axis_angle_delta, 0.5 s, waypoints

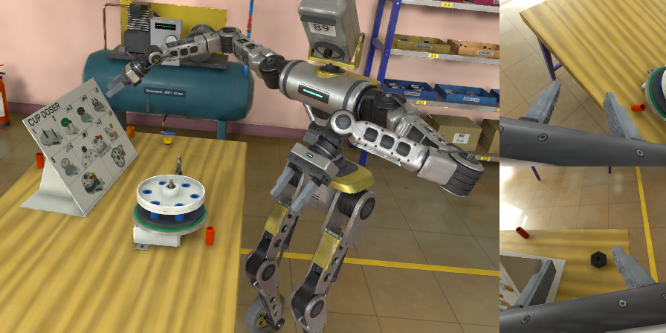R 397 -715 201, 67 -37 -64, -48 -88 0, 79. L 479 260 241, 67 -6 -74, -9 -100 0, 60. Base. Camera 1194 853 761, -63 -64 -44, -74 67 9

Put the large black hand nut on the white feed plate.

right position: 3.5 -4.7 -12.9; rotation: -0.09 -0.13 -0.99 13.6
left position: 0.0 0.0 0.0
base: 0.0 0.0 0.0
